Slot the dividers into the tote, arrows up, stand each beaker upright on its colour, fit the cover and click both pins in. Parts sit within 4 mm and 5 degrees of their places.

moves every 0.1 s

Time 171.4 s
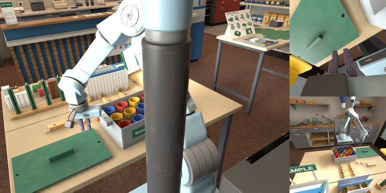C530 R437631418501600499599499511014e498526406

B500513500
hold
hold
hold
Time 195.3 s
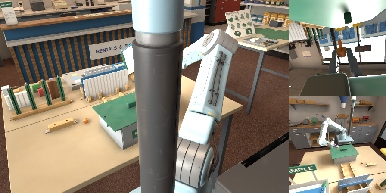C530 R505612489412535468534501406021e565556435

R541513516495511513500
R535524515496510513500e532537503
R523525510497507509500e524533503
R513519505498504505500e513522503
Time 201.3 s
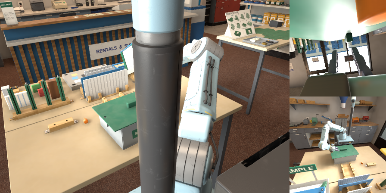C530 R498623489433553449562502421033e557565443

R470504492507486490500
R470504492507486490500
R470505492506487490500
R470505492507487490500
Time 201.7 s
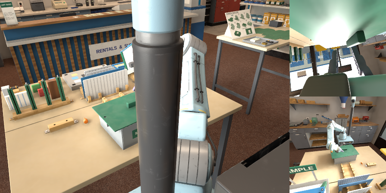C530 R485625485453568443577499436033e542562445

R470505492508486491500
R469504492509486492500
R469504493510487494500
R470504494511487495500
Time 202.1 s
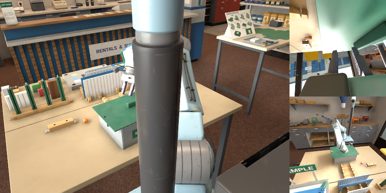C530 R471627481473580446588498453033e527559444

R470504494511486496500e474496497
R469503494511486496500e473497496
R469504494511486496500e472496494
R470504494512486496500e471496494
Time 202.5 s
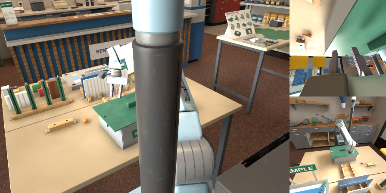C530 R457629478488589457596499473033e515557442

R470504495512486496500
R470503495511487496500
R469503495511487496500
R470505495512486496500
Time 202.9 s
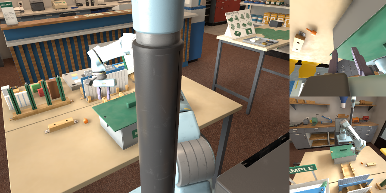C530 R444631476501596472600497494033e502556438

R471507495512486497500
R472510496511486498500
R474514497511486499500
R477520497512486501500
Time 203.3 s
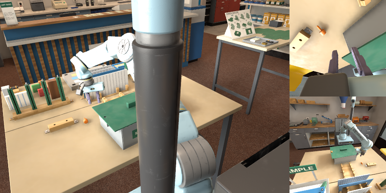C530 R432636474508599490599494515033e491557434

R479524497512486502500
R480525498511486502500e489507499
R480526499511486502500e489508500
R480525499511487502500e488507498
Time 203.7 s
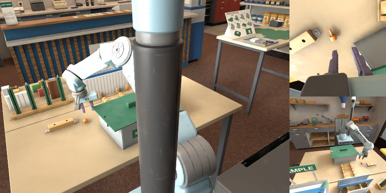C530 R424646473505600506595493532033e486559433

R481523498511488502500
R486518498508490502500
R492510499505493501500
R496505500503497501500
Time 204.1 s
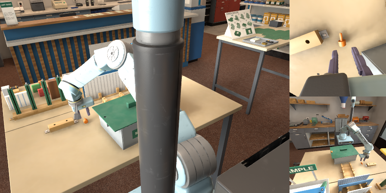C530 R418654472500598519589491545033e481562432

hold
hold
hold
hold
R501506502
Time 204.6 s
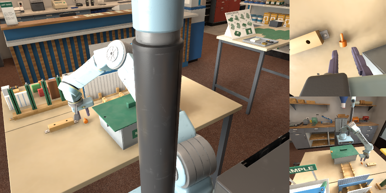C530 R417654472500598520589491545033e481562432

R502513503
R502517503
R502517502
R502514502
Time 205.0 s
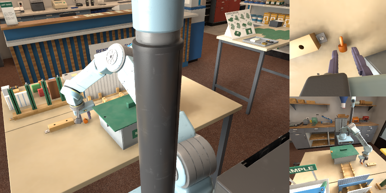C530 R418661473500598520589491545033e480565434

R502510502
R502505501
hold
hold
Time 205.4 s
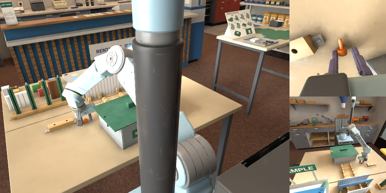C530 R419663474500598520589491545033e480567435

R500500500500500500468
hold
hold
hold
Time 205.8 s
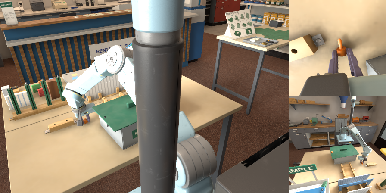C530 R419663474500598520589491545021e480567435

hold
hold
hold
hold
R499492500
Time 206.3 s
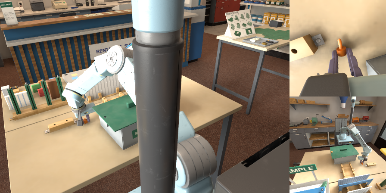C530 R419663474500598520589491545021e480567435

R499483499499500499500
R500472497497498497500
R501467495495495496500
R504470494493492493500e506491497
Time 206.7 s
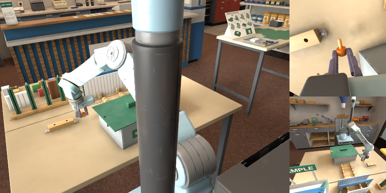C530 R419651472504599515586489550021e481562432

R507478493491489491500
R508484493489488490500
R508484492489489490500
R508484492490488490500
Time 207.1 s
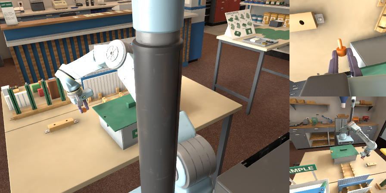C530 R423643469517599502574486566021e480561432

R508484492490488490500
R509484493489488490500
R508484493489488490500
R509483493490489490500
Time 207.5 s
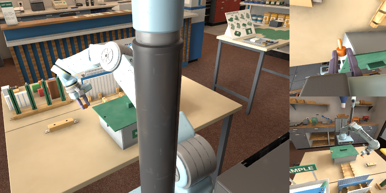C530 R427636466533594491558487580021e476562430

R508484492490489490500
R509485493491488489500
R510486493491488489500
R511487492492488488500
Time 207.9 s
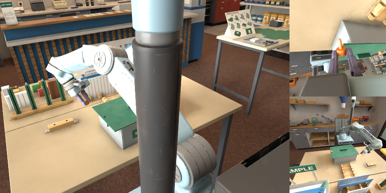C530 R431629463549586487541491591021e471563426

R512489491493488487500
R513491490495488487500
R514493490496488487500
R515495490497488487500
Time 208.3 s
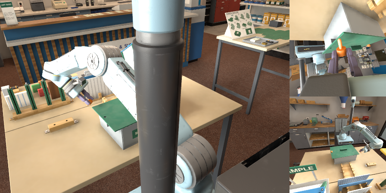C530 R436626459565575491524491597021e467561421

R515497489498488486500
R515497488499488486500
R515498489499488486500
R515498489499488486500e495493489
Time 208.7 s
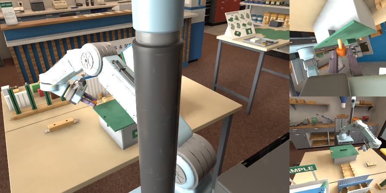C530 R444624454582557505501490600021e464557415

R514498489500488486500e496493489
R514498489500488486500
R514498489499488486500
R514498489499488486500
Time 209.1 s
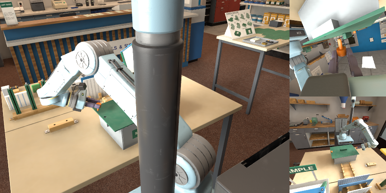C530 R450624450589541518483492598021e462554410

R514497489499488486500
R513498489499488486500
R512498490500489487500
R509498493500492491500
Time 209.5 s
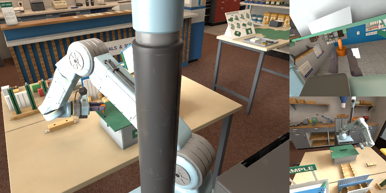C530 R456623445591522535465498594021e459551403

R506499495500495494500
hold
hold
hold
hold
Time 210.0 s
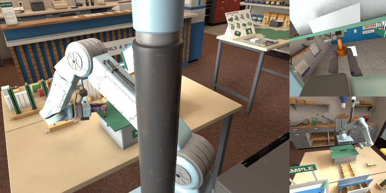C530 R457622444590518539461500592021e459551402

R500502499
R500504498
R499506498500500499500
R499508498
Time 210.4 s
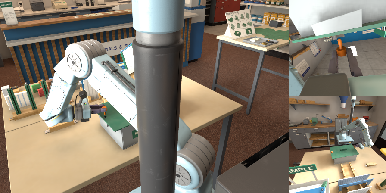C530 R457624443591517539461500592021e458552402

R500509499
R500510500
R500510500
R500509500
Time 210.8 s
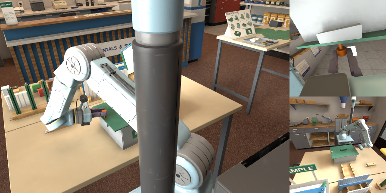C530 R457629443591517539461500592021e456555403

R500506500
R500505500
R500505500
hold
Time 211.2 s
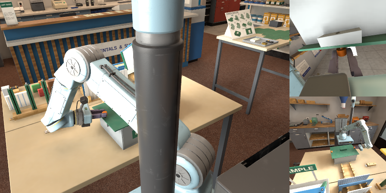C530 R457630443591517539461500592021e456556404

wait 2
R500502499
R500503499
R500506499e501504505
R500509500
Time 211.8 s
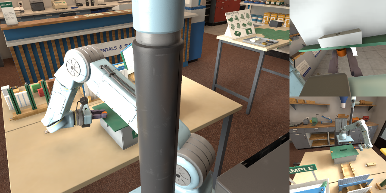C530 R457631443591516539461499592021e456557405

R500512500
R500513500
R500510500
R500511499
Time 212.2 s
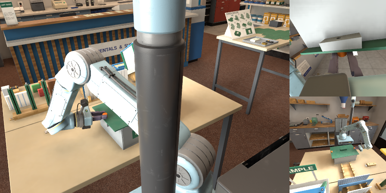C530 R457633443591516539461498592021e455559405

hold
hold
R500506499
R500504499
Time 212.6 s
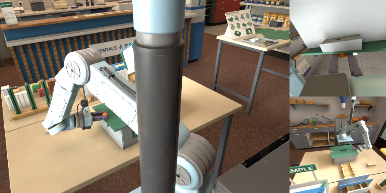C530 R457633443591515539461499592021e455559405

R500502499
R500500499
hold
hold
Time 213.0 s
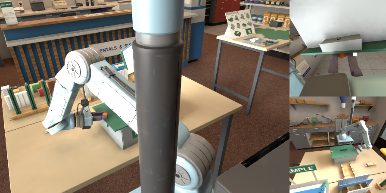C530 R457633443591516539461500592021e455559405

R500499499500500500511
hold
hold
hold
hold
